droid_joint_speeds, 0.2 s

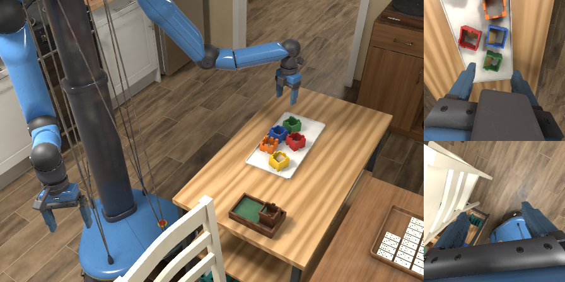R joints 9 10 108 0 -104 -157, 525 -283 266, 24 -3 -97, -52 -85 -10, 94. L joints 62 29 69 0 -98 -145, 332 680 206, 1 0 -100, -99 -11 -1, 66. Torso joints 816. Base. Camera 1397 -328 1201, -65 39 -65, 54 84 -4

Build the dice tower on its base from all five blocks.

[0.00, 0.03, 0.03, 0.00, -0.07, 0.00, 0.00, -0.01, 0.00, 0.06, 0.00, -0.06, 0.01, 0.30, -0.074, 0.000, 0.000, 0.00]
